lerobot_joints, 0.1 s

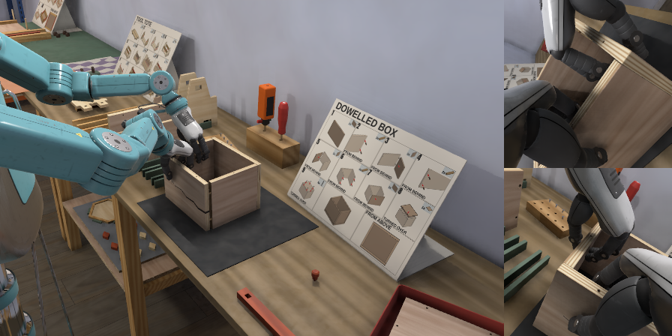R joints 58 -10 -86 60 28 -51 70, 466 184 91, -8 25 -97, 95 31 0, 8, tips 15 32 125, 21 55 126, 4 55 126. L joints 38 34 -33 73 70 -61 -67, 545 249 96, 25 8 -97, -31 95 0, 11, tips 15 -32 124, 21 -58 125, 4 -58 125. Torso joints 458. Base. Camera 240 -966 739, 32 82 -48, 93 -35 1
{"right_j1.pos": 57.9, "right_j2.pos": -9.7, "right_j3.pos": -86.2, "right_j4.pos": 60.2, "right_j5.pos": 28.4, "right_j6.pos": -50.6, "right_j7.pos": 69.9, "right_grip.pos": 9, "right_thumb_x.pos": 15.2, "right_thumb_y.pos": 31.6, "right_thumb_z.pos": 124.6, "right_index_x.pos": 21.2, "right_index_y.pos": 54.7, "right_index_z.pos": 125.9, "right_middle_x.pos": 3.9, "right_middle_y.pos": 55.0, "right_middle_z.pos": 125.7, "left_j1.pos": 38.0, "left_j2.pos": 33.7, "left_j3.pos": -33.2, "left_j4.pos": 73.2, "left_j5.pos": 70.1, "left_j6.pos": -61.3, "left_j7.pos": -67.1, "left_grip.pos": 11, "left_thumb_x.pos": 15.1, "left_thumb_y.pos": -32.1, "left_thumb_z.pos": 124.2, "left_index_x.pos": 20.8, "left_index_y.pos": -57.8, "left_index_z.pos": 125.3, "left_middle_x.pos": 4.3, "left_middle_y.pos": -57.5, "left_middle_z.pos": 125.4, "t1.pos": 457.6, "forward.pos": 0.0, "left.pos": 0.0, "turn_left.pos": 0.0}

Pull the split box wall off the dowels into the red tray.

{"right_j1.pos": 57.9, "right_j2.pos": -9.5, "right_j3.pos": -86.2, "right_j4.pos": 60.5, "right_j5.pos": 28.3, "right_j6.pos": -50.8, "right_j7.pos": 70.1, "right_grip.pos": 0, "right_thumb_x.pos": 20.7, "right_thumb_y.pos": 72.7, "right_thumb_z.pos": 103.1, "right_index_x.pos": 19.2, "right_index_y.pos": 29.2, "right_index_z.pos": 110.9, "right_middle_x.pos": 4.9, "right_middle_y.pos": 41.9, "right_middle_z.pos": 117.7, "left_j1.pos": 38.0, "left_j2.pos": 33.7, "left_j3.pos": -33.2, "left_j4.pos": 73.2, "left_j5.pos": 70.1, "left_j6.pos": -61.3, "left_j7.pos": -67.1, "left_grip.pos": 9, "left_thumb_x.pos": 15.1, "left_thumb_y.pos": -32.7, "left_thumb_z.pos": 123.9, "left_index_x.pos": 21.3, "left_index_y.pos": -55.4, "left_index_z.pos": 125.3, "left_middle_x.pos": 4.3, "left_middle_y.pos": -58.4, "left_middle_z.pos": 124.7, "t1.pos": 457.6, "forward.pos": 0.0, "left.pos": -0.1, "turn_left.pos": 0.0}
